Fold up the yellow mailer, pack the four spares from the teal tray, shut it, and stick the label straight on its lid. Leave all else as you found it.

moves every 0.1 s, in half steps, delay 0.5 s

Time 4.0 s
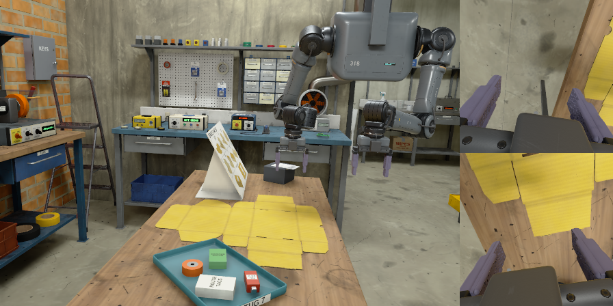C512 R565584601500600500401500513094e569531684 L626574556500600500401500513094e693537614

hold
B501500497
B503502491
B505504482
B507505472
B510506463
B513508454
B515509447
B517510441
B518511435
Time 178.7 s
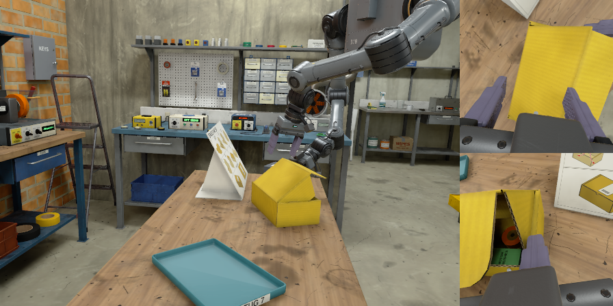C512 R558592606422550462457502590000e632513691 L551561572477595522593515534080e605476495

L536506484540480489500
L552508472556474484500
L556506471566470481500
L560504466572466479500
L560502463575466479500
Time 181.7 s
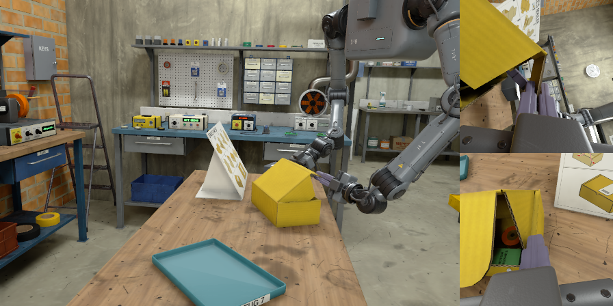C512 R558592606422550462457502590000e632513691 L581575556445486582535407508007e661508499

L481462495514500453500
L477462493517498444500e530476474
L474462493518498438500
L471464492519500437500
L472466494519500437500
L472466494519500434500
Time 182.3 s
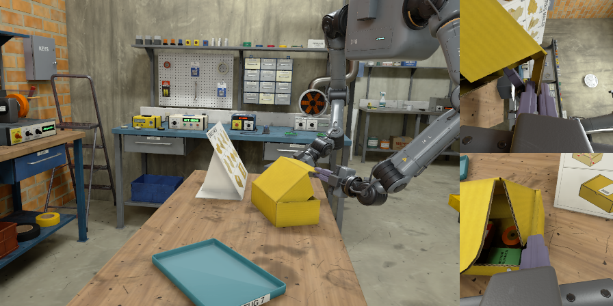C512 R558592606422550462457502590000e632513691 L579572556443491582521402505006e666506495

L475466494519500437500
L479470496515500448500
L486476495512500460500
L496486498508502478500
L500494500505502493500
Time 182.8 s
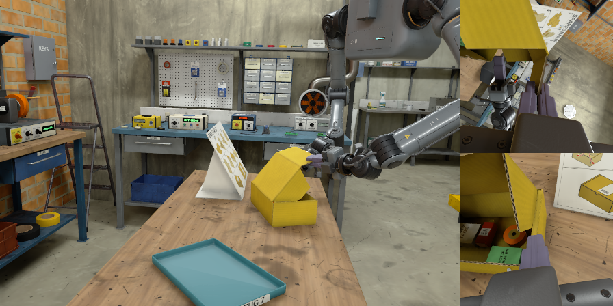C512 R558592606422550462457502590000e632513691 L571560554444513582462408488006e671500489

hold
hold
R513496507
R523480507
R527466502503500495500
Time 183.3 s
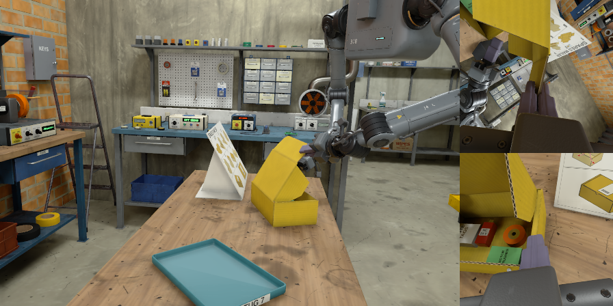C512 R558592606422550462457502590000e632513691 L566554552452527583427435479006e667498486

R526458487505502491500
R524462453512504476500
R526470416519506460500
R522470399523508454500
R524472400523508454500e508534357
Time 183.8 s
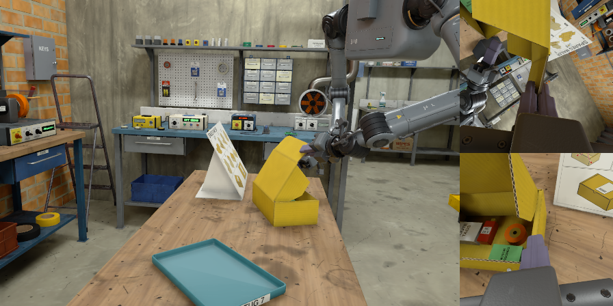C512 R561589607423552462457501590000e633512693 L566553552452526584427435478006e667498486

R521478423516506462500e495524374
R516484449510504474500e493512409
R508494478507502487500 L501502502
R502498493
hold
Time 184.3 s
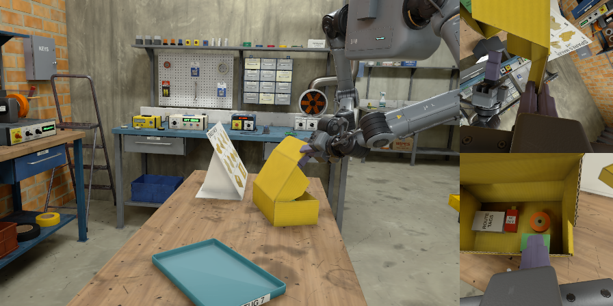C512 R568579590442577476462500592000e639515679 L566553552452525584427435478006e667498486

hold
hold
Re468508517
Re435514531
Re421512532
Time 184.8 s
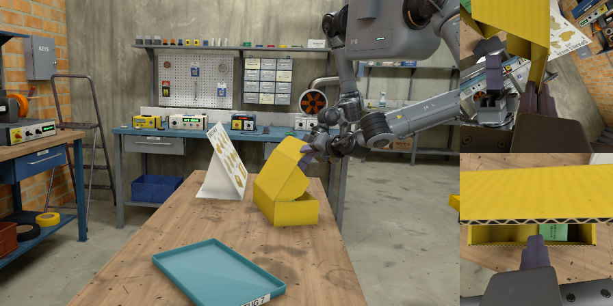C512 R571576580455588483464500593000e638518659 L566553552452525584428435478006e667499486

Re421508526
R500502500e422506523
Re421502519
R498504497e433498509
R495514487498502501500e468500492
R491530469498506504500e499502470
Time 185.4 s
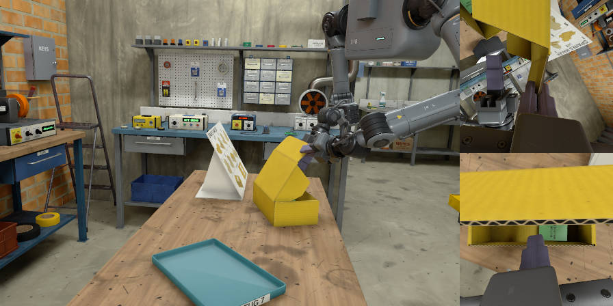C512 R571576580455587483464500593000e627520664 L567553552452525584427435478006e667498486

R482550445498512507500
R473562430496514508500 L500500500
R466566437496512508500
R461566450498510507500
R456566456498508504500
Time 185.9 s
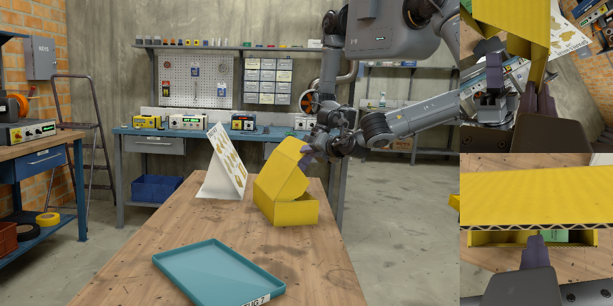C512 R570578579454587483465499594000e609521667 L567553552452525584427435478006e667499486

R459562464497506502500e480488439
R469548476e477490454
R479534486498502501500e485492468
R489526493e490496480
R494518499e491498492
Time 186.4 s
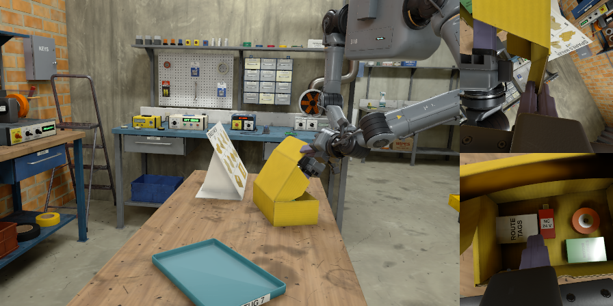C512 R562594564446583487475499597000e612521647 L567553552452525584427435478006e667498486

R496510508
R495508514
R494508522
R494506525503500500500
R496508524
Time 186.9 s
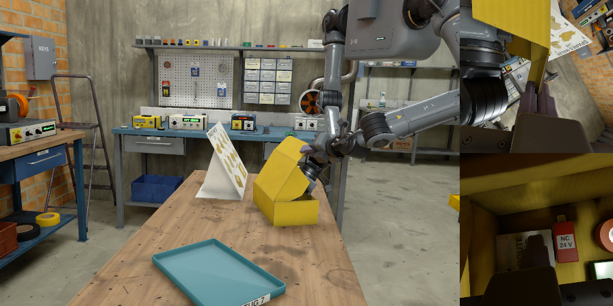C512 R554606557444582488479500598000e608518635 L567553552452525584427435478006e667499486

R497504522
R500494523503500498500
R505486529503500495500
R509486547502500493500
R515494567503500490500
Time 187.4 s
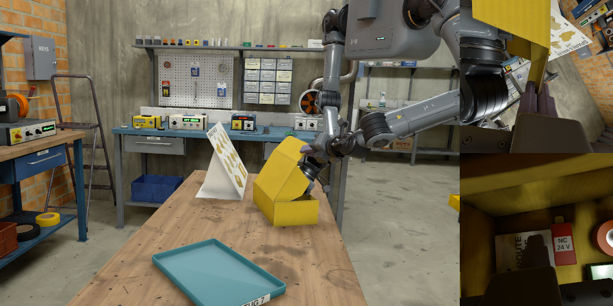C512 R553607559444582487479501598000e607519638 L567553552452525584427435478006e667499486

R518500585503500488500
R517502583502500486500e511502585
R513508566503500490500
R508512539502500493500
R505518519
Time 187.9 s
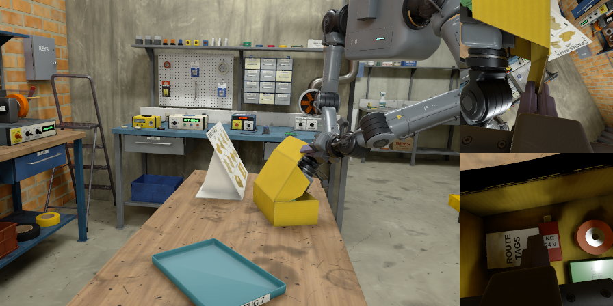C512 R554605567447584489479500598000e608521647 L567553552452525584427435478006e667499486

R499518508
R494512502
R489508499
R486508498
R487504500
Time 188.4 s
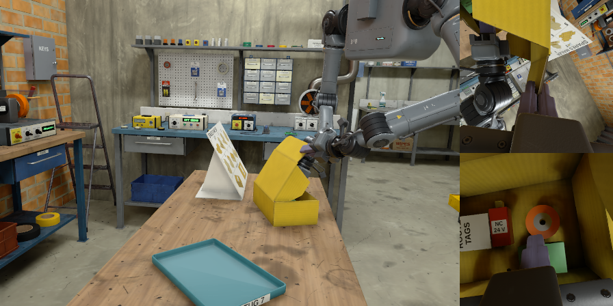C512 R558606585456589490478500598000e611521665 L567553552452525584427435478006e667498486

R494492502
R498480504
R504472502
R504474502
R501484502
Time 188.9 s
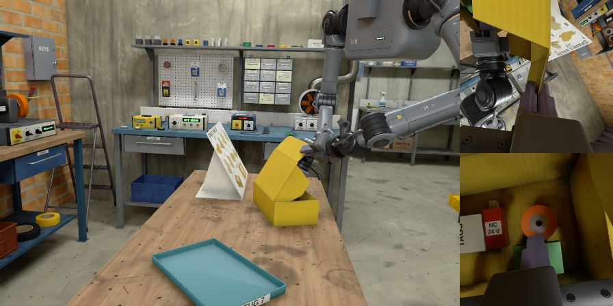C512 R557608586456589490478500598000e612521665 L567553552452525584427435478006e667498486

hold
hold
hold
hold
R502500499
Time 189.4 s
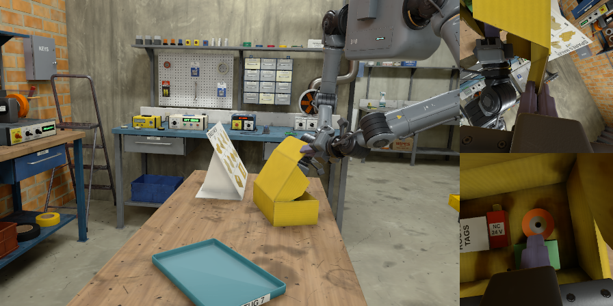C512 R557603587456589490478500598000e611521667 L567553552452525584427435478006e667498486

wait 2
R509482505499500506500
R520460512497498510500
R531442524497496512500
R534434534495494519500
R520450555488484543500e490480584
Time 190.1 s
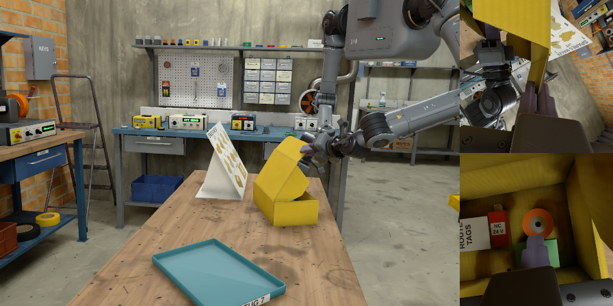C512 R557602587456589490478500598000e611521667 L567553552452525584427435478006e667498486

R504470573480476562500e489470600
R497486571480476556500
R493498549486482541500
R486514524492492522500
R485528510496498508500 L500502500498500501500
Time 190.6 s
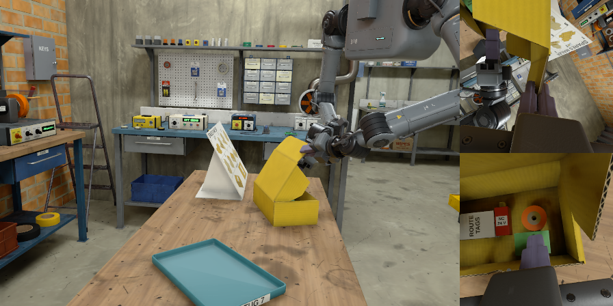C512 R563590591447584487476500597000e611519676 L567553552452525584427435478006e667498486

R482530504 L506508501495502514500
R486526501 L512516503493504531500
R491516502 L522528506489506547500
L527536509486506560500
L530540509485506562500e495510509
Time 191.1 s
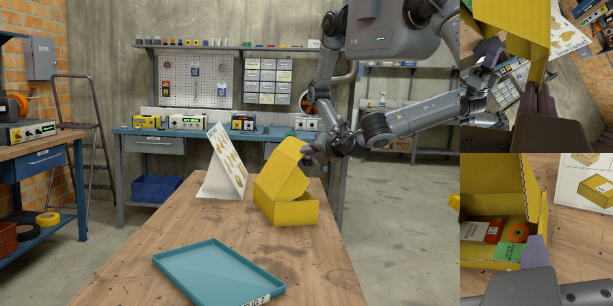C512 R563587606423555467460499592000e609514693 L567553552452525584427435478006e667498486

L530540509485506562500
L525540509484504561500
L525540509486504557500
L519532508489502547500
L516526508493502536538
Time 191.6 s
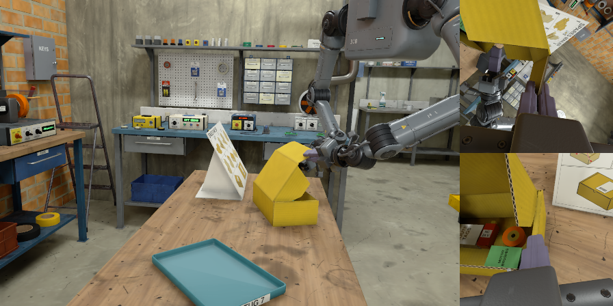C512 R559592606422551465460500592000e609515691 L570558553447515584454412487006e670500488

L509514505496502521500
L504506505498500507500
hold
L501500504
hold
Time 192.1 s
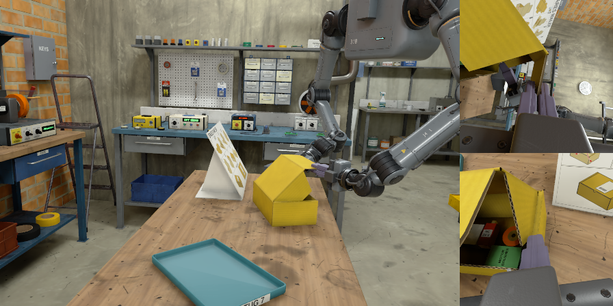C512 R559592606421551465460501592000e609515691 L577568555446497584506400499006e665504493

hold
hold
L503500498
L512502483
L523500467
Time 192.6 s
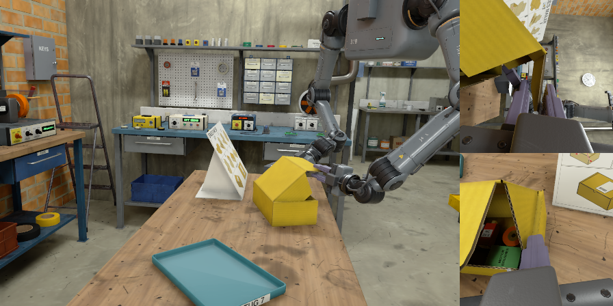C512 R559592606421551465460500592000e609515691 L578570555447493584515401501021e663505494

L531492453
L533476449
L525442460
L512414480497502502540
L502430503480514510540
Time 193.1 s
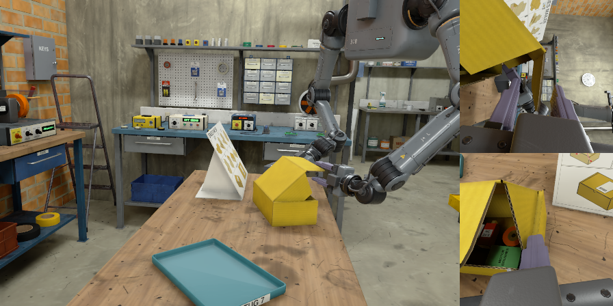C512 R559592606422551465460501592000e609515691 L580570553447493584515401501044e663505493

L495464519461524518540
L486486531448532525540
L486500537441538528540
L483506536438538531540
L483508536438538531540
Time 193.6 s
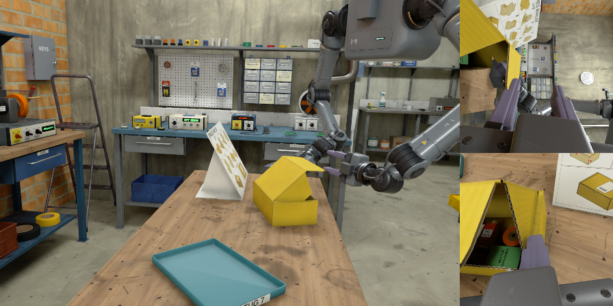C512 R559592606421551465460500592000e609515691 L585557544448495586516401504044e673496485

L481510535438538528540e433474486
L477508533438538528540
L478508530437538529529
L478506530437538529500
L475506530438538528500
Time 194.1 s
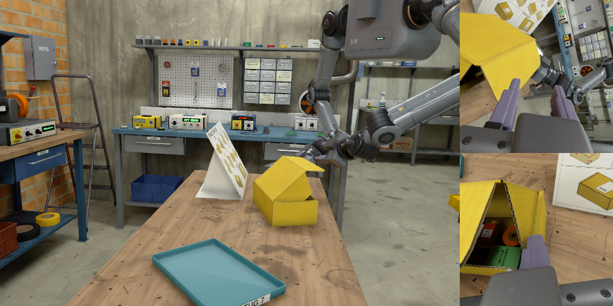C512 R559592606422551465460500592000e609515691 L582554552471528592544419539044e662485474

L474506528437538529500
L473504527438538531500
L473506527441536528500
L474516535456526522500
L477526546473514514500
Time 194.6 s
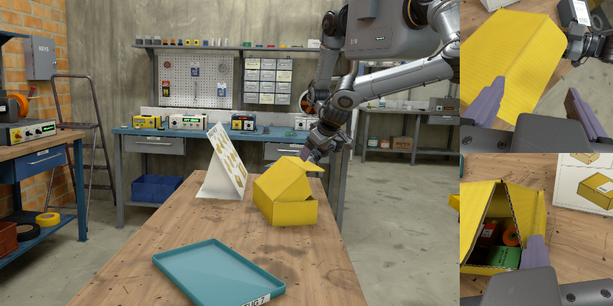C512 R559592606422551465460500592000e609515691 L575557562487575565581470550084e643480474

L486530544487506505500e453516550
L491526537
L498516520
hold
L502502499500500500500
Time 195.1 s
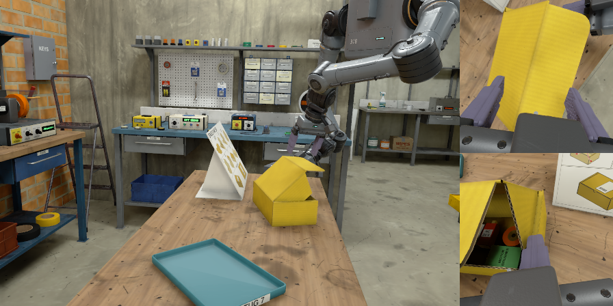C512 R559592606422551465460500592000e609515691 L568560571480594527596513527086e619481485

hold
R507510502
R511502504
R515496506 L503502500
R517504509 L507512502500502500500
R512514509 L507524502500506500500
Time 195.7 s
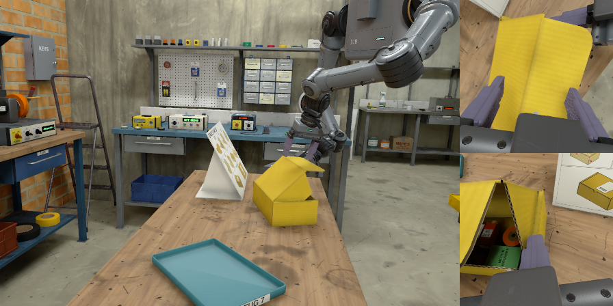C512 R559592606422551465460501592000e609515691 L566564577479595524596515525086e612484494

R511516507 L510532503
L512538503
L512540503
L507540502
L498538501
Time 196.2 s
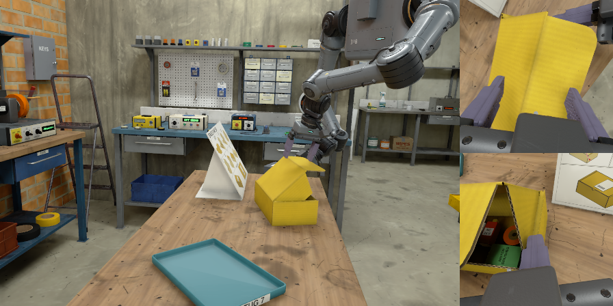C512 R561591607422552465460500592000e609514692 L567566577479595524596515523086e613485494

L489532499
L476520496
L468508495
L464498493498498504500
L468494495498498507500
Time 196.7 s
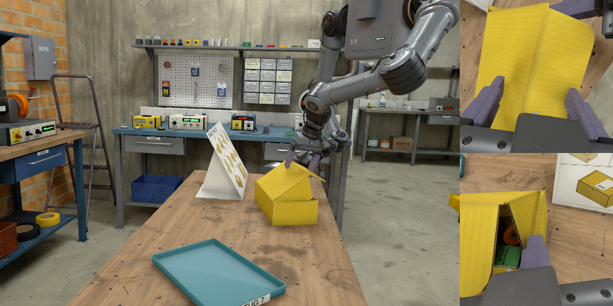C512 R561592607421551465460501592000e610515692 L568576578480595525596515522086e616489495

L479496496
hold
L497498500500500503500
hold
L500500500
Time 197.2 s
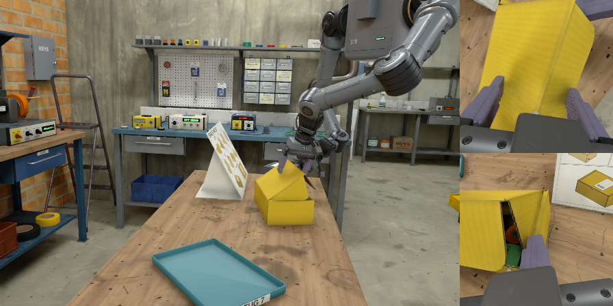C512 R561592607421551465460501592000e610515692 L561579576478595524596516523086e614489498

L501502502501500502492
R508516507 L505504503501508502500
R512522509 L511506507498516501478e493492501
L509508508498516504500e493494501
L505510506499512506500
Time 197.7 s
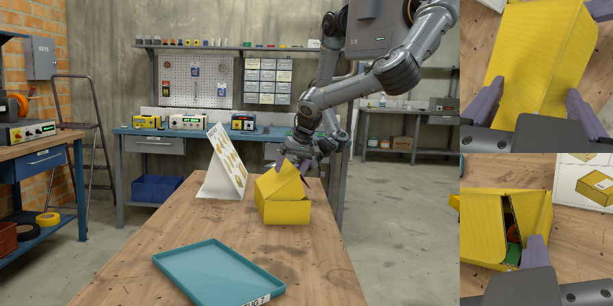C512 R561592607421551465460501592000e610515692 L559579576477594524596518522086e613489498

L495508504501506507500
L488506501499500508500
L490506500
hold
hold
